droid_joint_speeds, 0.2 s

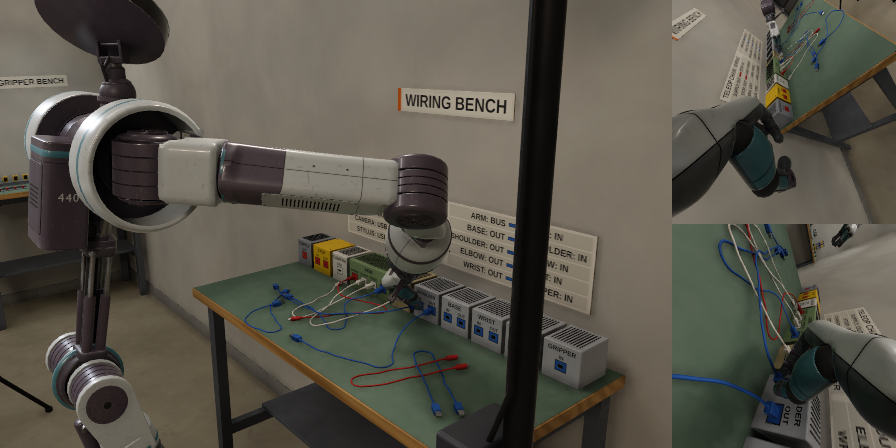R joints 94 39 -121 90 40 -4 -5, 765 -105 56, 63 0 -78, 2 100 2, 3, tips 22 39 154, 25 69 154, 9 55 79. L joints 108 73 -124 56 -27 62 57, 651 752 208, 37 10 -92, -27 96 -1, 15, tips 25 -34 133, 26 -83 135, 8 -54 93. Torso joints 557. Base. Camera -370 -1276 739, 58 77 -27, 80 -60 -2

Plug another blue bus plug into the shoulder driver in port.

[0.02, -0.01, -0.02, -0.02, 0.01, 0.02, 0.01, 1.00, 0.000, 0.000, 0.000, 0.000, 0.000, 0.000, 0.000, 0.000, 0.000, 0.03, 0.03, 0.00, 0.05, -0.03, -0.01, 0.02, 0.88, 0.000, 0.000, 0.000, 0.000, 0.000, 0.000, 0.000, 0.000, 0.000, 0.000, 0.000, 0.000, 0.00]
